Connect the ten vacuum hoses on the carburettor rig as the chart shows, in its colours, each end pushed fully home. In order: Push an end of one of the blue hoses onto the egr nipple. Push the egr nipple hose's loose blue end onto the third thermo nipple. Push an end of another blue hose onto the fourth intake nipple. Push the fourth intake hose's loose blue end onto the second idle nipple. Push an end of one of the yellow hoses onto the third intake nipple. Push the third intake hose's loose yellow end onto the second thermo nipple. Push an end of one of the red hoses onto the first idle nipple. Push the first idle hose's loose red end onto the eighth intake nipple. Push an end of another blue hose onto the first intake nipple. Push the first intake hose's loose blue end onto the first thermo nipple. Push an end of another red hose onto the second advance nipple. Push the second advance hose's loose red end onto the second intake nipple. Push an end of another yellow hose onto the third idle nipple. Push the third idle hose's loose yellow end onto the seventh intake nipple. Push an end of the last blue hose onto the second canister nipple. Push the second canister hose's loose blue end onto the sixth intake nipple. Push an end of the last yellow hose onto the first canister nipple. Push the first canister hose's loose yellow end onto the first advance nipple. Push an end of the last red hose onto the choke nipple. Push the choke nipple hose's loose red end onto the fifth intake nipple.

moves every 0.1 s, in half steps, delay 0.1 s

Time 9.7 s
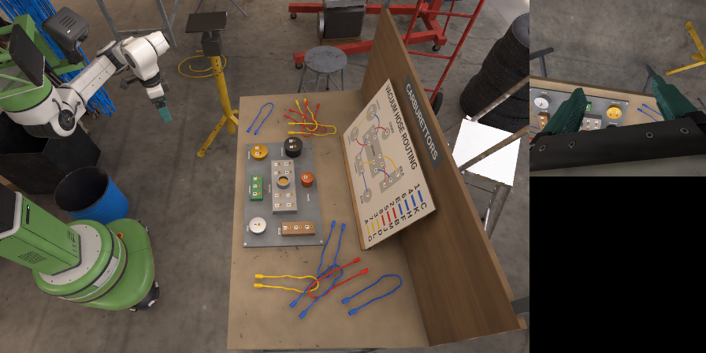C557 R391695448500600500464500593094e339672501

hold
B501500499
B504499498
B507497497
B511496495
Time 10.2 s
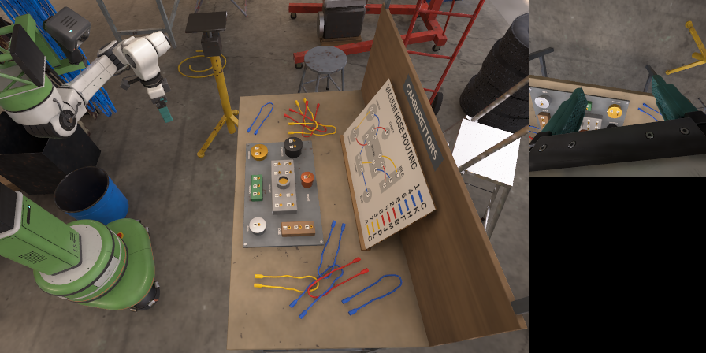C557 R393695447500600500464500593094e340672500

B515496492
B518495490
B521493489
B524492488
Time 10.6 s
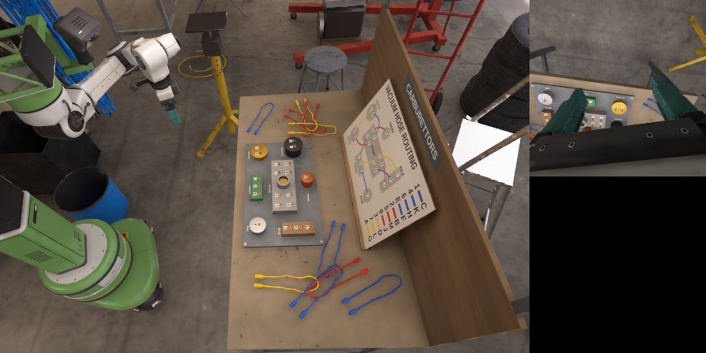C557 R402695444500600500467500594094e349672499

B527491486
R500500500 B530490484
B532489483
B534489482
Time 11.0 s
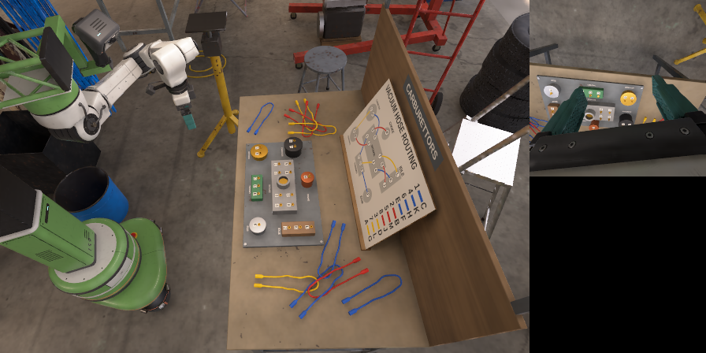C557 R417695437500600500471500596094e367672494

B536488481
B538487480
B539487480
B540487479
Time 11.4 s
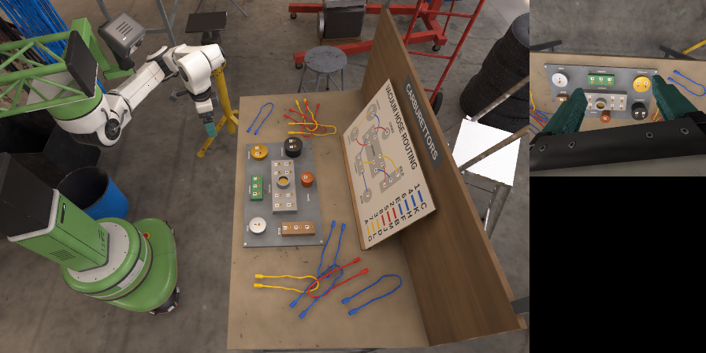C557 R438695427500600500477500597094e390672487

B540487479
B541486479
B541486479
B540487479
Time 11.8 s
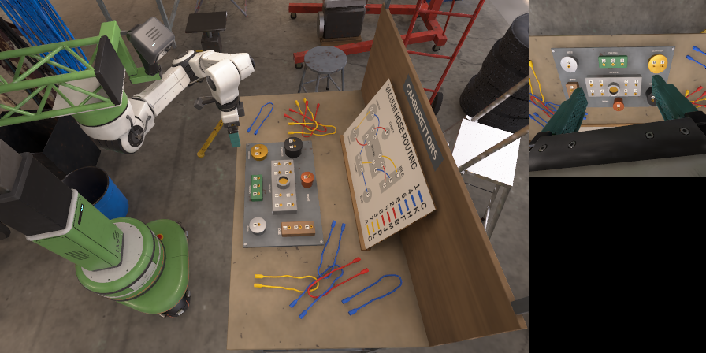C557 R459695414500600500483500599094e416672478

B539487479
B539487479
B538488480
B536488481
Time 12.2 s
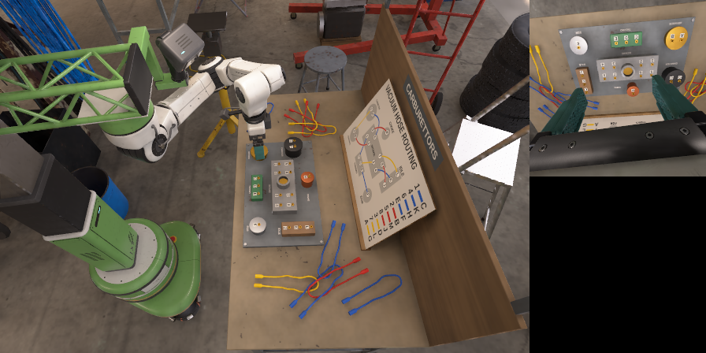C557 R480695401500600500490500599094e440672467

B533489483
B531490484
B529491485
B526491486
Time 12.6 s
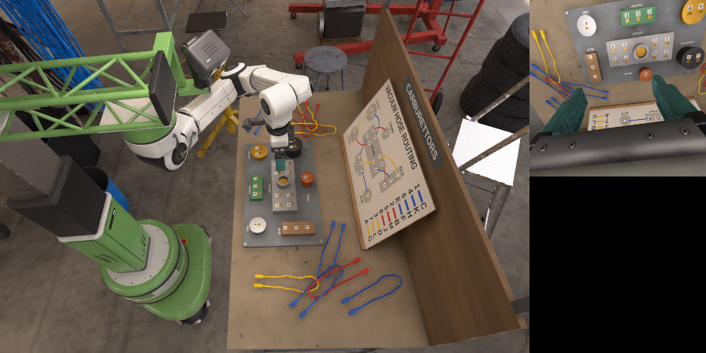C557 R496695389500600500495500600094e460672457

B523492488
B520493489
B517495491
B514496493
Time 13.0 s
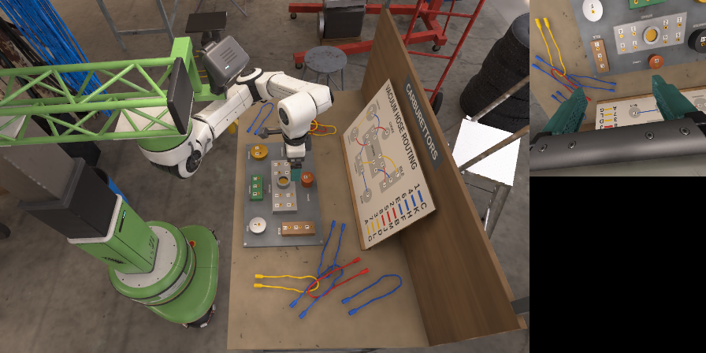C557 R506695380500600500499500600094e474672448

B510497495
B506498497
hold
hold
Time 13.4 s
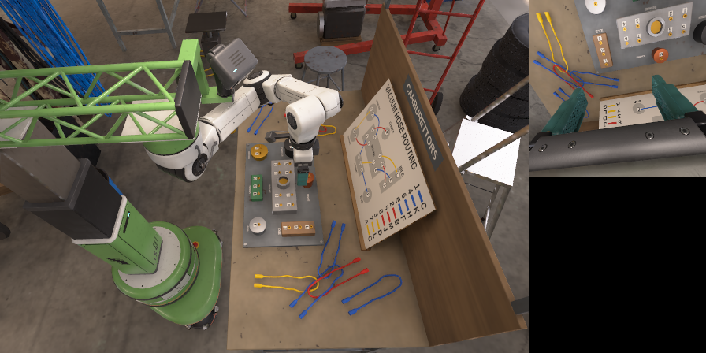C557 R510695377500600500500500600094e480672445

hold
R501500498
R503506495502506501500
R510516487503514502500
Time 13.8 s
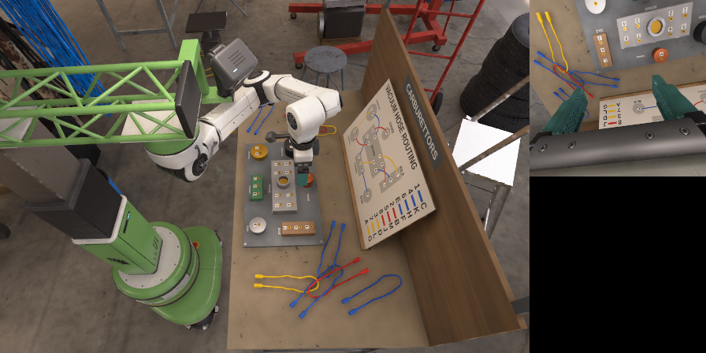C557 R510696377500600500500500600094e480672445

R519528477507524504500e530492479
R526540466513536506500e544488471
R528554459516548508500e555488457
R530566455518556509500e560488450
